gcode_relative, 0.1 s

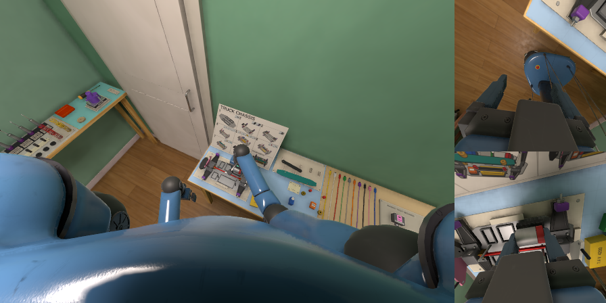R 463 -15 872, 1 3 -100, -34 -94 -3, 53. L 255 250 904, 0 0 -100, 0 -100 0, 94. Base. Camera 96 7 1727, 49 5 -87, 11 -99 0

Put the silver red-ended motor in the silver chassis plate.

T1 G91 G1 X-0.7 Y-1.2 Z-0.1 A0.0 B0.0 C0.0 S43.3
